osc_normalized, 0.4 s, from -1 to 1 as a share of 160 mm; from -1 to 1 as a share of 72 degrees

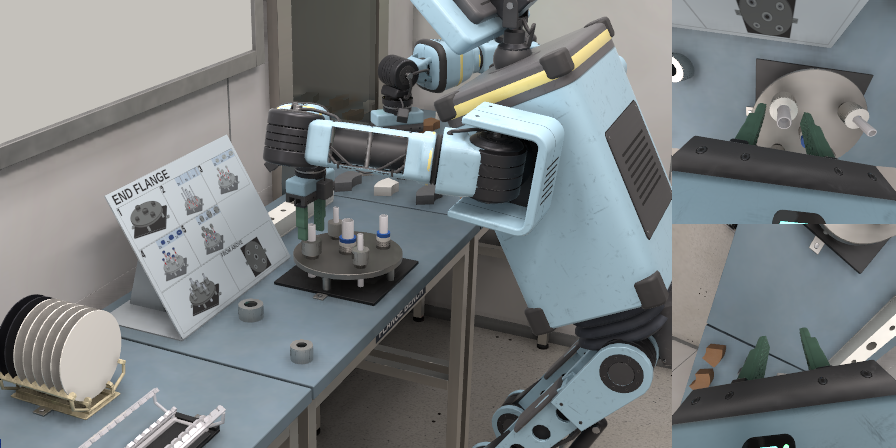R 457 -274 167, 0 1 -100, 71 70 1, 44. L 505 54 113, 0 0 -100, -11 -99 0, 49. Base. Camera -411 1769 908, 42 -83 -37, -90 -45 -1

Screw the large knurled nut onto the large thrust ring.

[0.000, 0.000, 0.000, 0.000, 0.000, 0.000, 0.21, 0.022, 0.171, 0.272, 0.004, -0.002, 0.219, -0.21, 0.000, 0.000, 0.000]
